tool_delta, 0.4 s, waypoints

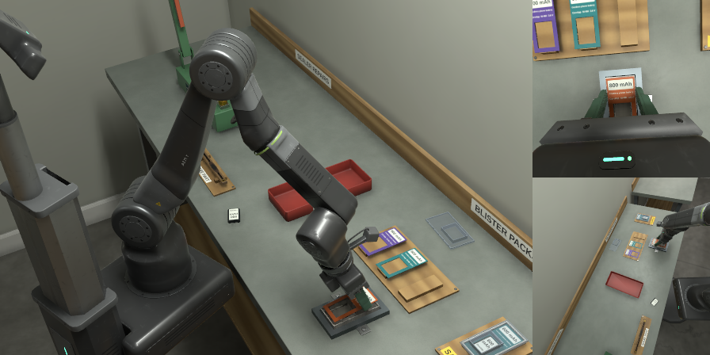R 88 1157 1098, 32 94 15, 43 0 -90, 51. Camera 1202, -6 60 80, 100 9 0

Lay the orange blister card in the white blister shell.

R497499508501501500499
